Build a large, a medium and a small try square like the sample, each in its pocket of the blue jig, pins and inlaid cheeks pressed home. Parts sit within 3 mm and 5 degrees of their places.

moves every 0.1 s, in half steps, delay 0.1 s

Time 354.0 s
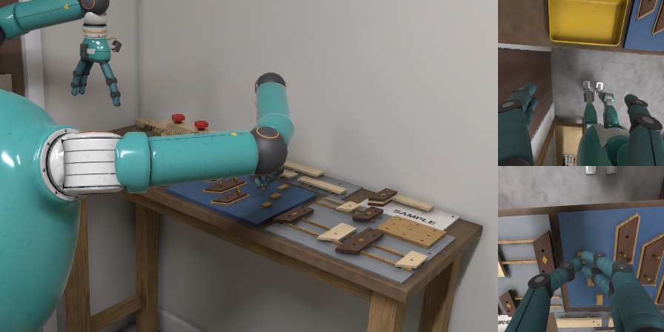C520 R522644615501600500422500562000t500494645i512508647m488504645e518602542 L413605646500600500579500439126t500575645i512426647m488426647e343570655

R493500492 B505500500
R493498489 B506500500
R491500488 B507500500
R490500487 B508500500
R488500486499500502500 B509500500
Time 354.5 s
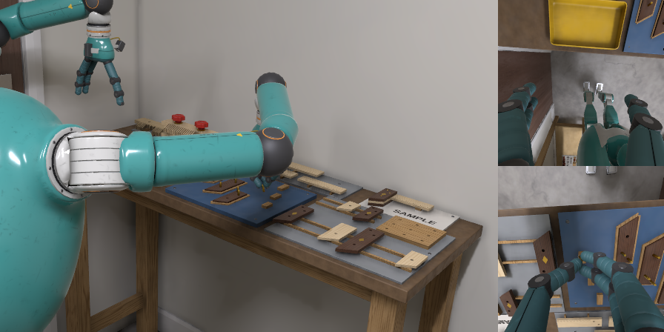C520 R522644615501600500422500562000t500494645i512508647m488504645e521603541 L415605648500600500579500439126t500575645i512426647m488426647e345570658

R488500486 B510500500
R488500483 B510500500
R486500482 B511500500
R485500481 B512500500
R485500481e505494481 B513500500
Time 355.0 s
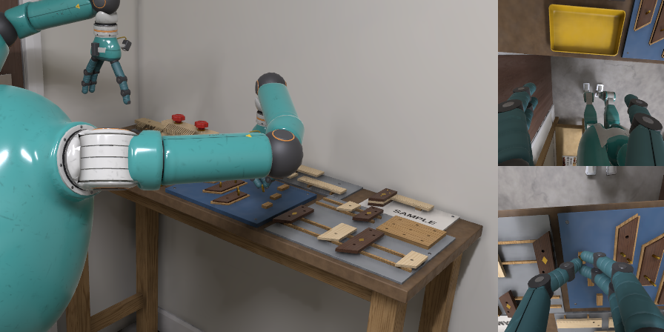C520 R522644615500600500422500562000t500494645i512508647m488504645e526603542 L419606653500600500579500439126t500575645i512426647m488426647e348570662

R483500479 B513500500
R484500478 B514500500
R483502477 B515500500
R482498478 B515500500
R482500478 B515500500
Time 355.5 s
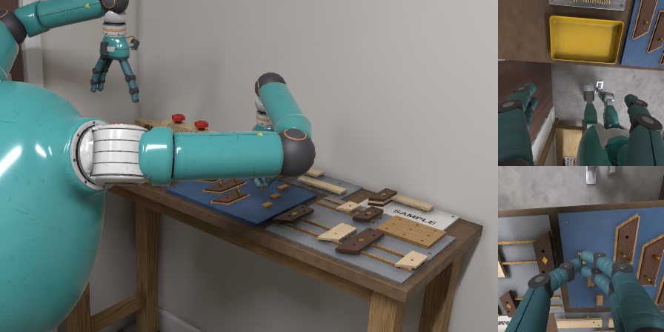C520 R522644615500600500422500562000t500494645i512508647m488504645e532603542 L423606659500600500579500439126t500575645i512426647m488426647e353570668

R481500475t500504498i500491496 B515500500
R480498474 B516500500
R480500474 B517500500
R480500474 B517500500
R480500474 B517500500
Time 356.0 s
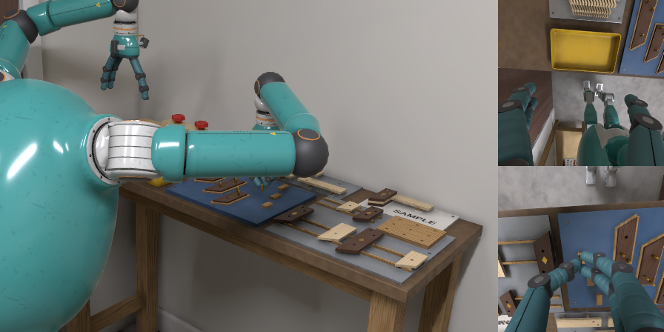C520 R522644615500600500422500562000t500493645i512507647m488504645e540603544 L429606667500600500579500439126t500575645i512426647m488426647e359570677

R480498474 B517500500
R481500473 B517500500
R480500474 B516500500
R480500474 B516500500
R480500474 B517500500
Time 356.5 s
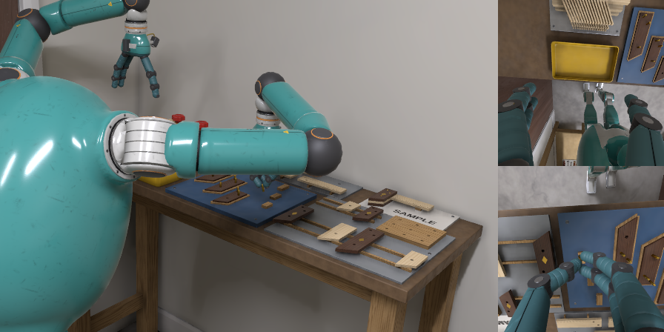C520 R522644615500600500422500562000t500493645i512507647m488504645e545602545 L434606673500600500579500439126t500575645i512426647m488426647e364570682

R478500473 B517500500
R481500475 B516500500
R481498475 B516500500
R480498474 B516500500
R481500475 B515500500
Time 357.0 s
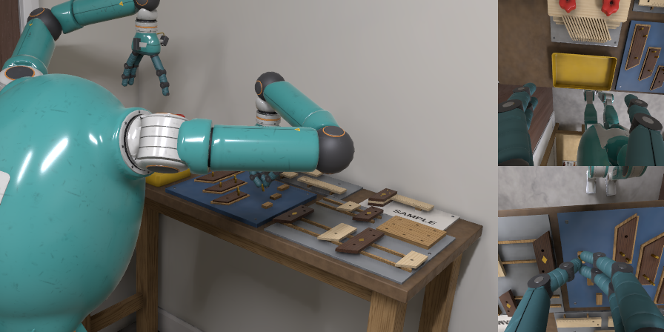C520 R522644615500600500422500562000t500493645i512507647m488504645e551602548 L440606680500600500579500439126t500575645i512426647m488426647e370570690

R483500477 B515500500
R483500477e501488483 B515500500
R483500479 B514500500
R483498479 B513500500
R485498481 B512500500
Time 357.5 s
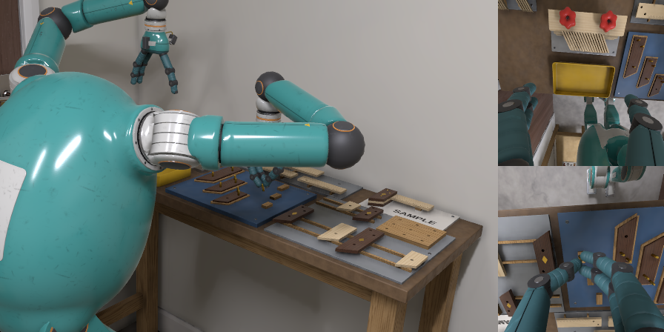C520 R522644615500600500422500562000t500493645i512507647m488504645e557600550 L445606687500600500579500439126t500575645i512426647m488426647e375570696

R486500482 B512500500
R486500482 B511500500
R488500483 B510500500
R487500485 B509500500
R488500486 B509500500
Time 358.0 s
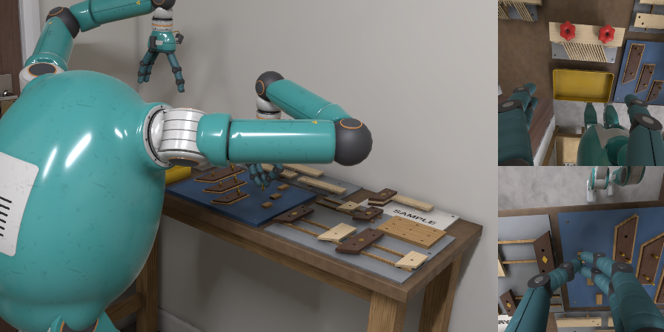C520 R522644615500600500422500562000t500493645i512507647m488504645e560598552 L449606692500600500579500439126t500575645i512426647m488426647e378570701

R491500488 B508500500
R493500489 B507500500
R493500489 B506500500
R492498491 B505500500
R495498494 B504500500
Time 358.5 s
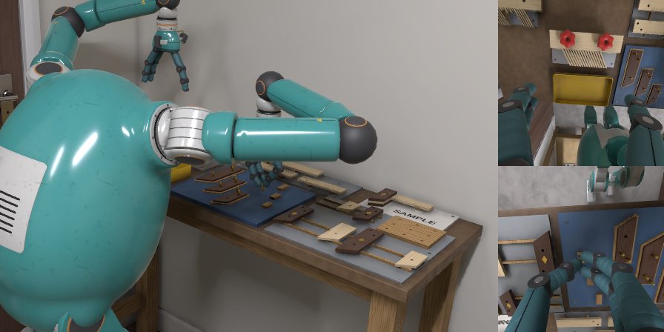C520 R522644615500600500422500562000t500493645i512507647m488504645e563598553 L451606695500600500579500439126t500575645i512426647m488426647e381570705

R496500495 B503500500
B502500500
R498500499 B502500500
hold
R500500500
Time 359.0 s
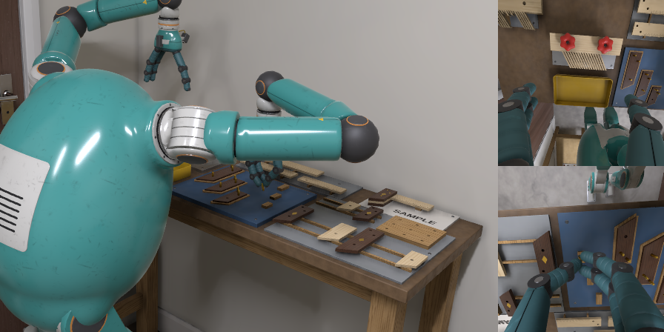C520 R522644615500600500422500562000t500493645i512507647m488504645e564597554 L452606697500600500579500439126t500575645i512426647m488426647e382570706

hold
hold
R483504509499500504500
R466508521498500509500
R446512534497500513500
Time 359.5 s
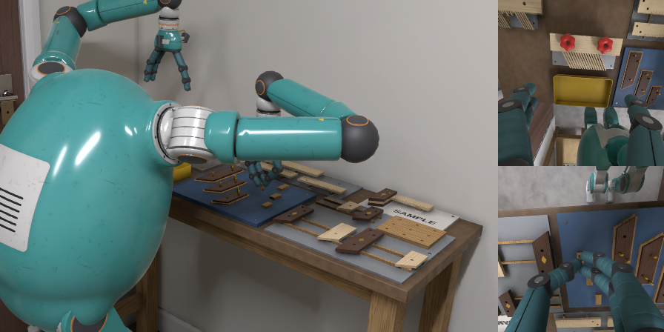C520 R520644616498600499422499562000t500493645i512507647m488504645e564598555 L452605697500600500579500439126t500575645i512426647m488426647e382570706

R431514540498500516500
R431518540498500516500
R439522536499500514500
R463528522500500510500
R484530508
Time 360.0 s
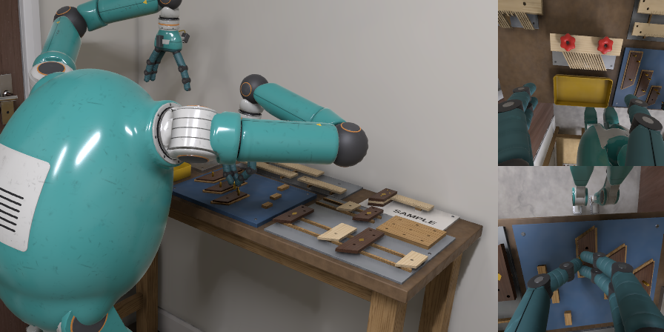C520 R503649625485599497422490562000t500493645i512507647m488504645e562607574 L452606697500600500579500439126t500575645i512426647m488426647e382570706

R496520502
R500508500
hold
hold
R500500500
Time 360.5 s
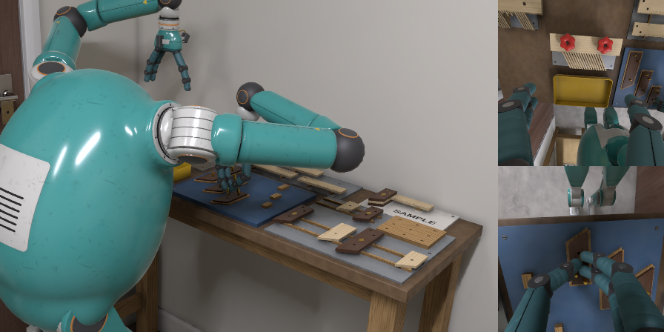C520 R501653627483599497422489562000t500493645i512507647m488504645e562611575 L452606697500600500579500439126t500575645i512426647m488426647e382570706

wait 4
R498502499
R497504498
R498508499
R501508498
R501508498
R500506500
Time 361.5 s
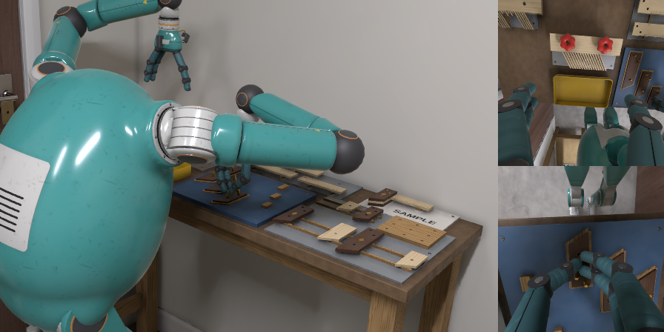C520 R501655626483599497422489562000t500493645i512507647m488504645e562611575 L453606697500600500579500439126t500575645i512426647m488426647e382570706

R500506500
R500506500
hold
hold
hold
hold
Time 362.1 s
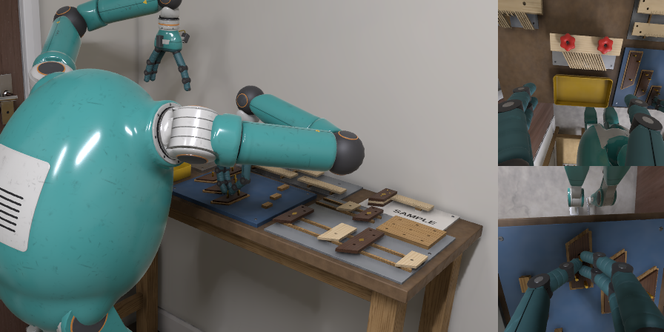C520 R501655626483599497422489562000t500493645i512507647m488504645e562612574 L452606697500600500579500439126t500575645i512426647m488426647e382570706

hold
R500500500
R500494500
R500488503506500495500
R504484505513502490500
R503488502509502492500
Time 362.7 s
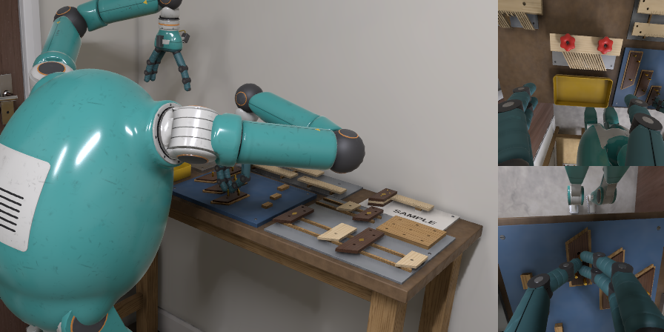C520 R501653627486599500422489562000t500493645i512507647m488504645e562611575 L453606697500600500579500439126t500575645i512426647m488426647e382570706

R502496501
hold
hold
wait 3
R496504495
R492508491
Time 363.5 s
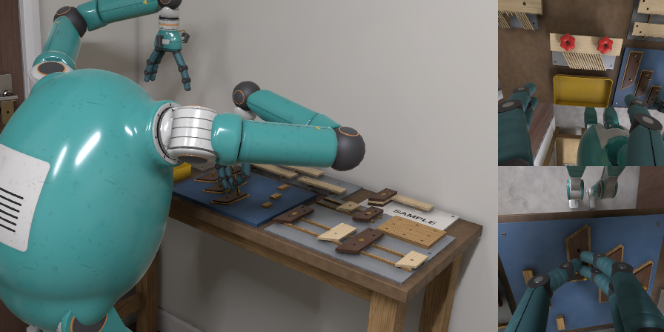C520 R502653627488599503422489562000t500493645i512507647m488504645e562610575 L452606697500600500579500439126t500575645i512426647m488426647e382570706

R493510492
R497510498
R500508500
R500506500
R500506500
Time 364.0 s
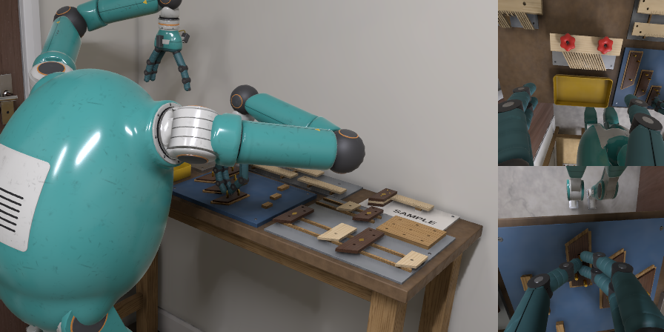C520 R500655626488599503422489562000t500493645i512507647m488504645e562611574 L453606697500600500579500439126t500575645i512426647m488426647e382570706

hold
R500502500
hold
hold
hold
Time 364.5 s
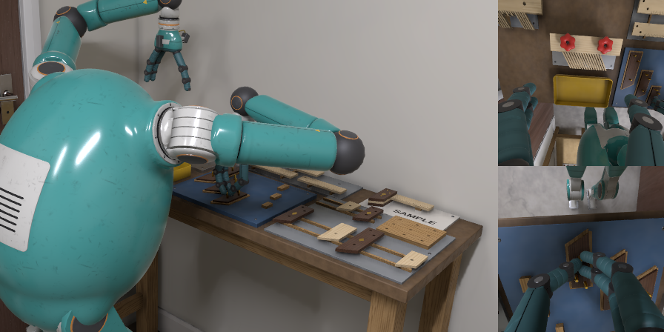C520 R500656626488599503422489562000t500493645i512507647m488504645e562612574 L453606697500600500579500439126t500575645i512426647m488426647e382570706

hold
R500502500t500512494i500486493m500493496
R500504500t500513494m500492496
Rt500504498i500495498m500498499
Rt500498500i500501500m500503501
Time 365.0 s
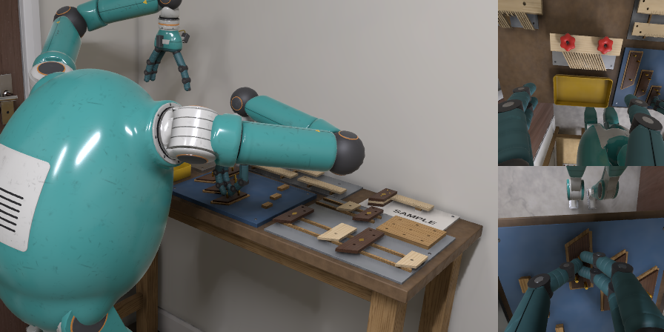C520 R500656626488599503422489562000t500494645i512507646m488502644e562612574 L452606697500600500579500439126t500575645i512426647m488426647e382570706

Rt500497500i500503500m500504501
Rt500496500i500504500m500505501
Rt500495501i500504500m500506501
Rt500493500i500505500m500508501
Rt500495500
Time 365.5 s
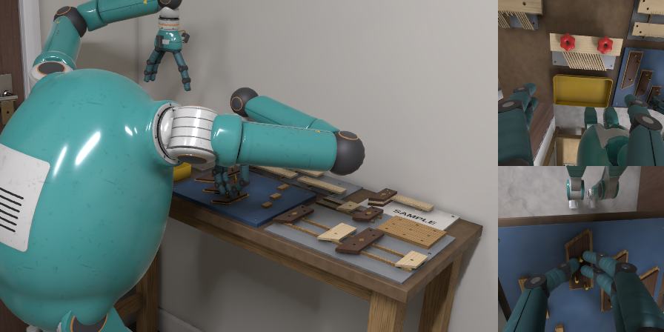C520 R500656626488599503422489562003t500489645i512511647m488508646e562612574 L453606697500600500579500439126t500575645i512426647m488426647e382570706

Ri500502500m500505501
hold
hold
R500492500
R497484500500500497500
R490482503499500492500
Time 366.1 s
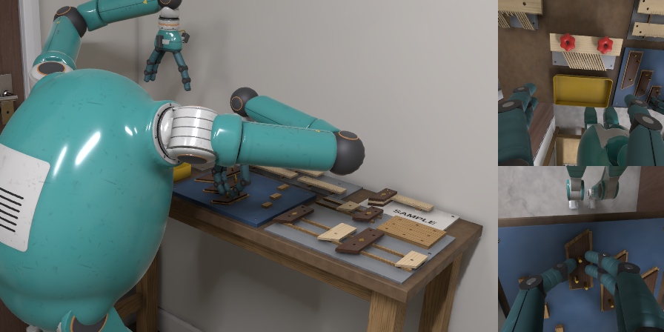C520 R500656626488599503422489562012t500485645i512514647m488513647e562612574 L453606697500600500579500439126t500575645i512426647m488426647e382570706

R486484505497500488500
R485490506495500486500
R485496506497500488500
R489502504499500492500
R496504502
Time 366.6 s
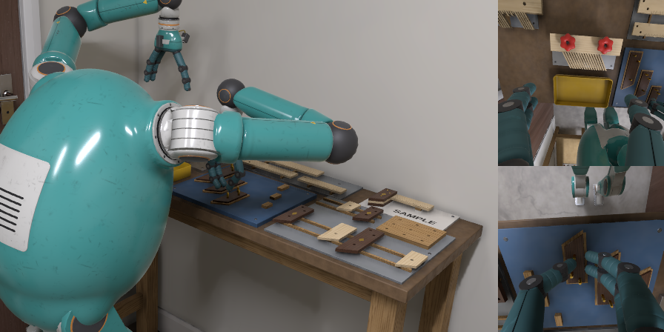C520 R497652627499600500422499562012t500485645i512514647m488513647e559609585 L452606697500600500579500439126t500575645i512426647m488426647e382570706

R500508500
R501510498
R501510498
R501510498
R500514500t500500501
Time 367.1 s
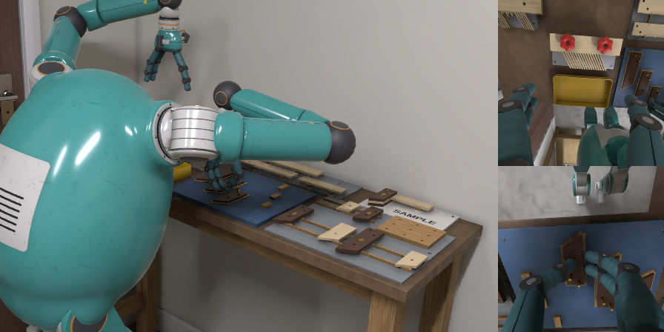C520 R497654627500600500422500562011t500485645i512514647m488513647e559610586 L453606697500600500579500439126t500575645i512426647m488426647e382570706

R500518500t500499502
R500520500
R500524500t500497502
Rt500496503
Rt500495504
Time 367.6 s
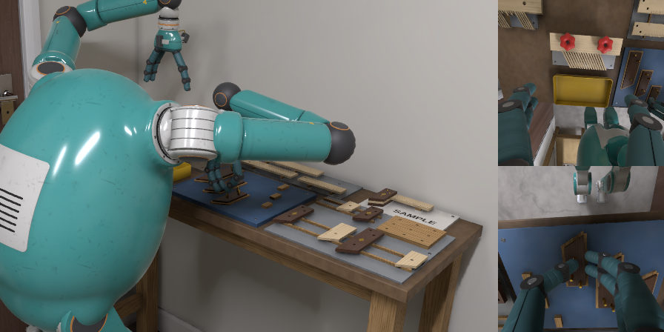C520 R497655626501600500422501562008t500488643i512514647m488513647e559610586 L452606697500600500579500439126t500575645i512426647m488426647e382570706

R497522500t500494504
Rt500493505
R497520500
R497506500t500492505
R499490502t500492505
R500472500t500492504e503476500
R500458500t500497501e503454500
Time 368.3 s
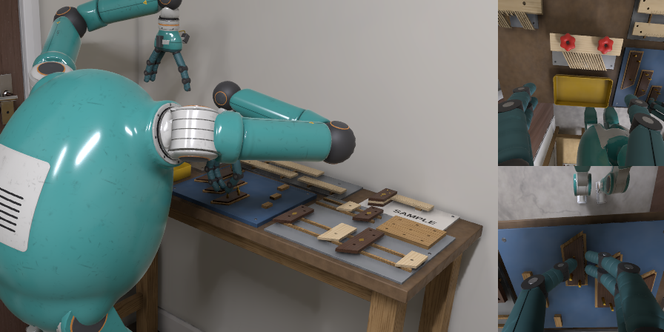C520 R497654627501600500422501562013t500484647i512514647m488513647e559610586 L452606697499600500579500439126t500575645i512426647m488426647e382570706

R500464500t500503498e500454500
R500478500t500505497e502466497
R500492500
hold
hold
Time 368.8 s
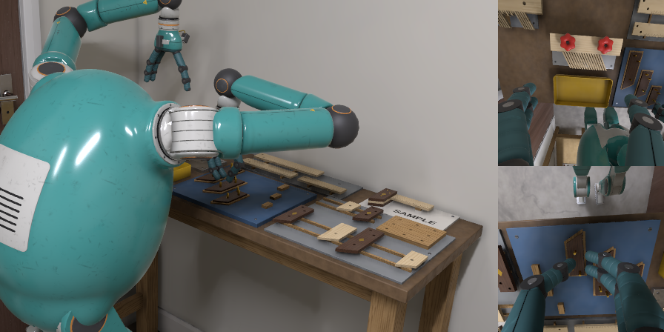C520 R497646626500600500422500562012t500484646i512514647m488513647e559601586 L452606697500600500579500439126t500575645i512426647m488426647e382570706

R500500500
Rm500501500
Rt500491503i500509503m500509503
Rt500472506i500528506m500528506
Rt500453503i500545503m500548503
Rt500453498i500547498m500551497
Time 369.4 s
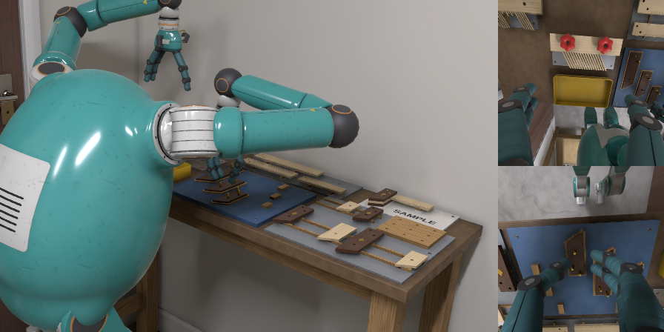C520 R497646626500600500422500562058t500461651i512537652m488537652e559601586 L453605697500600500579500439126t500575645i512426647m488426647e382570706

Rt500464494i500537494m500537494
Rt500479495
Rt500490497i500510497
hold
R500500503t500503500i500499500m500498500
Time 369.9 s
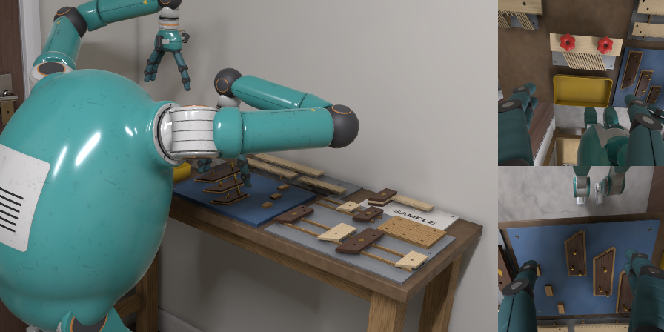C520 R497646626500600500422500562126t500424646i512573647m488573647e559601586 L452606697500600500579500439126t500575645i512426647m488426647e382570706

R507502518500510500500t500508503i500494502m500494502
R513504533500522500500t500503500i500497500m500497500
R515504542498530499500t500503499i500496499m500496499
R518504549498534499500t500505498i500498499m500498499
R518504552501536498500t500502499i500497499m500497499
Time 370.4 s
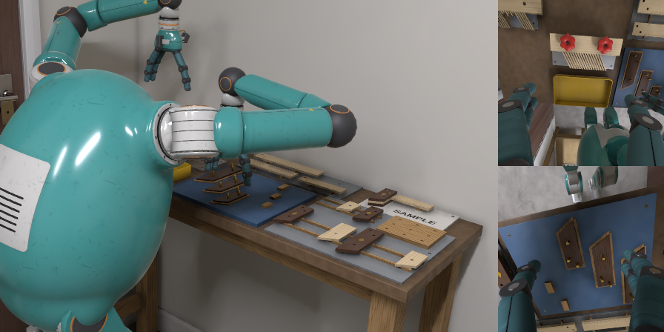C520 R500647636500600499437501577119t500431646i512568647m488567647e558601590 L453606697500600500579500439126t500575645i512426647m488426647e382570706

R518504552501536498500t500506500i500495500m500496500
R518504552501534498500t500503500i500495500m500495500
R520504553503534500500t500507500i500492500m500492500
R518504552503536500500t500508500i500495500m500495500
R518506552501536498500t500508500i500492500m500492500
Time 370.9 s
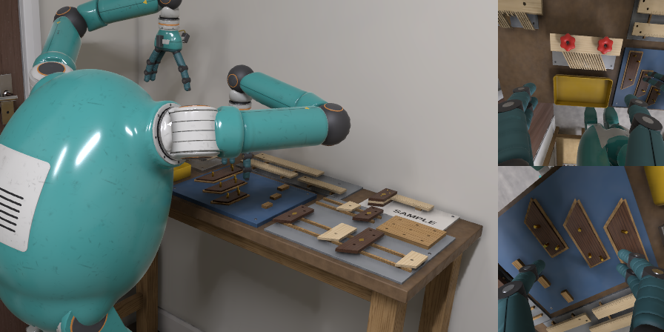C520 R505647649500600500463500593105t500438646i512560647m488560647e556602594 L453606697500600500579500439126t500575645i512426647m488426647e382570706

R518506552501536498500t500507500i500495500m500495500
R518504552501536498500t500506500i500492500m500492500
R518504552501534498500t500506500i500495500m500495500
R518504552501534498500t500506500i500492500m500492500
R518504552503536500500t500506500i500495500m500495500
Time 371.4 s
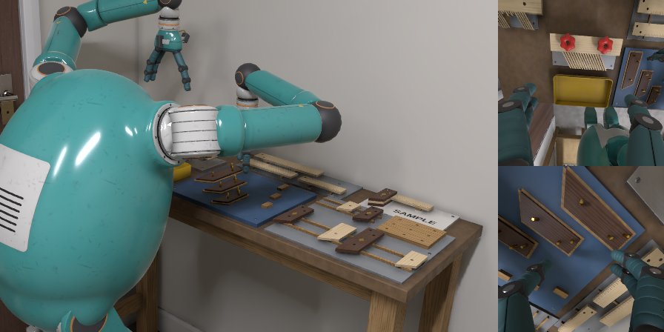C520 R510649663501600500497500600086t500448646i512552647m488552647e552603601 L453606697500600500579500439126t500575645i512426647m488426647e382570706

R518504552503536500500t500507499i500491498m500492498
R518504552500536500500t500507496i500495499m500495499
R518504552501534498500t500507494i500492493m500492493e478492528
R518504552503534500500t500506492i500494493m500494493
R520504553503536500500t500505492i500491488m500491488
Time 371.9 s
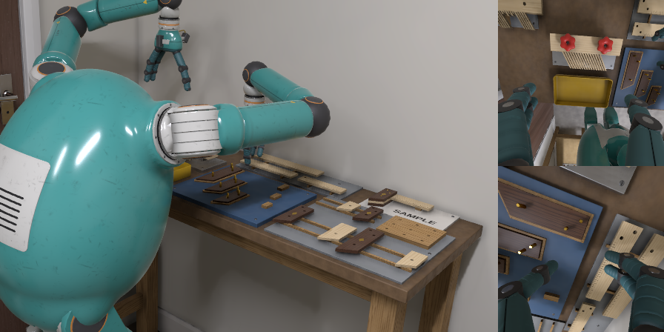C520 R515649678501600501530499595064t500459642i512540643m488541643e546602609 L453605697500600500579500439126t500575645i512426647m488426647e382570706

R518508552501536498500t500504494i500496493m500496493
R516508551501534498500t500504494i500496493m500496493
R516516545501530498500t500508494i500496496m500496496
R513524535501524498500i500495497m500495497
R507524521501514498500t500505499i500499500m500499500
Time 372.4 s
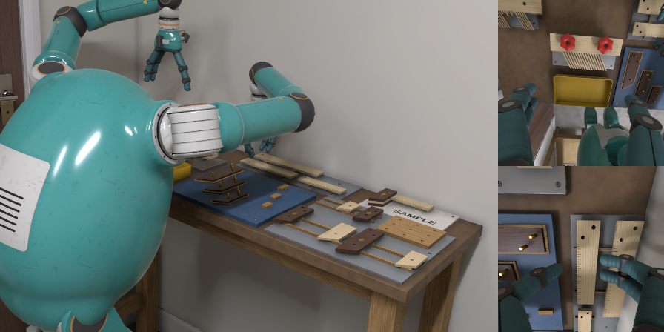C520 R520653693501600501561498580045t500469630i512531631m488531631e537603619 L452606697500600500579500439126t500575645i512426647m488426647e382570706

R502518507t500501505i500495498m500495498
R500510500t500495502i500498499m500498499
Rt500499498i500498499m500498499
Rt500500497i500498500m500498500
Rt500510495i500492497m500492497
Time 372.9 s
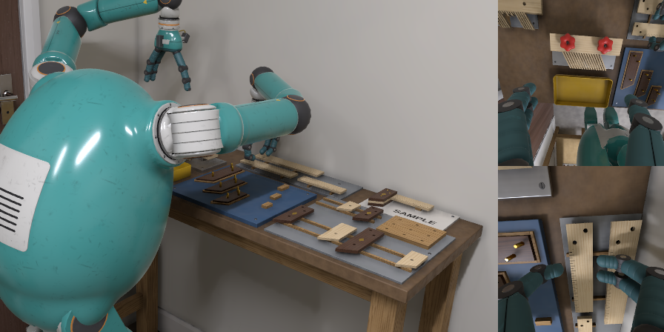C520 R520656693502600501562498578042t500469630i512528630m488528630e536604620 L453606697500600500579500439126t500575645i512426647m488426647e382570706

Rt500502498i500499500m500498500
Rt500500499i500502501m500502501
Rt500497501
hold
hold
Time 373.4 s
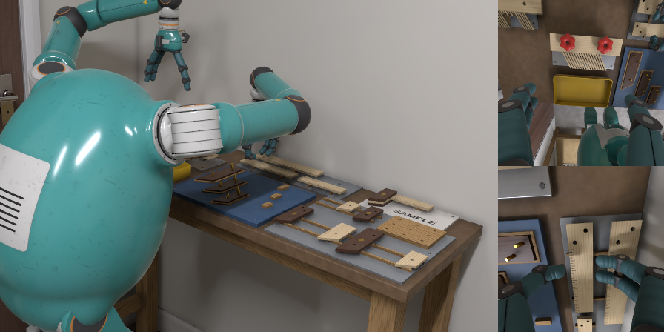C520 R520656693502600501562498578040t500471629i512528631m488528631e536604620 L453606697500600500579500439126t500575645i512426647m488426647e382570706

R499510502502500501500
R498520503
R499522502502500501500
R499518502
R499516502
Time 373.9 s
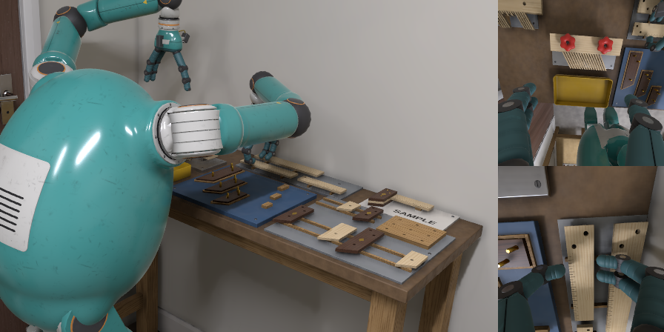C520 R520659694501600502562497578040t500471629i512528631m488528631e536606619 L453606697500600500579500439126t500575645i512426647m488426647e382570706

R500512500
R500506500
hold
Rt500506500i500496500m500496500
Rt500507500i500495500m500495500
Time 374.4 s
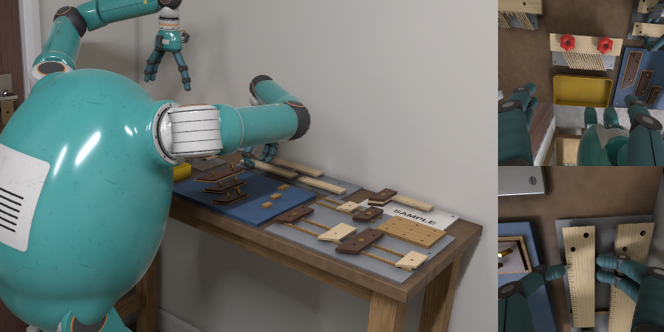C520 R520662694501600503562497578039t500472629i512528631m488528631e536608619 L453606697500600500579500439126t500575645i512426647m488426647e382570706

Ri500495500m500495500
Ri500495500m500495500
Rt500499499i500499499m500499499
Rt500501498i500498499m500498499
hold
R498500499t500503499i500497500m500498500
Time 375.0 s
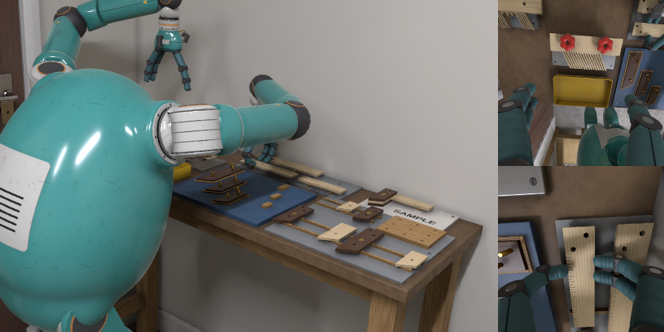C520 R520661694501600503562497578031t500475629i512524630m488524630e536608619 L453606697500600500579500439126t500575645i512426647m488426647e382570706

R498498499m500497500
Rt500504498i500497499m500497499
Rt500505498i500496498m500496498
Rt500506498i500495498m500495498
hold
